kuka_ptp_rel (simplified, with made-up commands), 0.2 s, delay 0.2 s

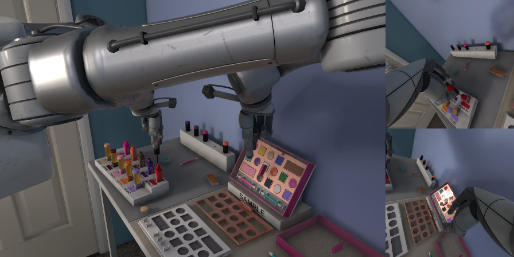R joints 86 86 -93 122 -110 41 -137, 524 -260 250, -1 0 -100, 92 39 -1, 14, tips 15 30 134, 16 72 136, 7 47 80, -11 43 71. L joints 83 34 -97 133 58 -109 163, 493 63 172, 2 0 -100, -72 -69 -1, 11, tips 16 -38 134, 26 -65 135, 6 -64 135, -11 -47 60. Torso joints 791. Camera -79 -683 614, 64 66 -39, 71 -71 -3

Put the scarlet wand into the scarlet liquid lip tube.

R: GRIP(13.4)
L: PTP_REL {A1 -1.43, A2 -0.71, A3 -1.39, A4 -1.28, A5 -2.10, A6 0.63, A7 0.02}
L: GRIP(0.0)
L: SET_thumb({thumb_x 0.0, thumb_y 1.0, thumb_z 0.0})
